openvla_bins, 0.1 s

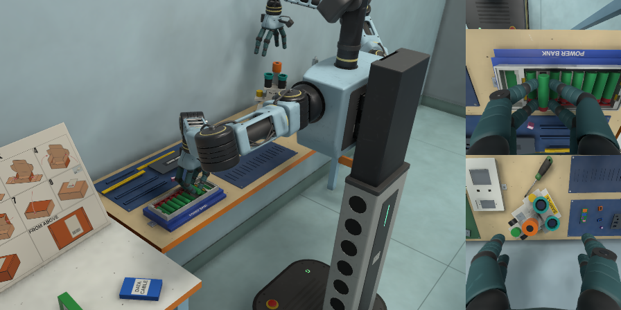R 147 -416 1862, -3 86 51, -66 36 -66, 112, tips 19 -66 131, 19 66 131, -19 66 131, -19 -66 131. L -125 97 1496, -4 86 51, -66 36 -66, 12, tips 18 14 130, 19 -14 131, -19 -14 130, -19 14 130. Base. Camera 901, 3 -86 -51

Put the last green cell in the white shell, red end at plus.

128 128 128 128 128 128 255 128 128 128 128 128 128 128 128 128 128 128 128 127 130 130 128 127 127 0 128 128 128 128 128 128 128 128 128 128 128 128 128 128 128
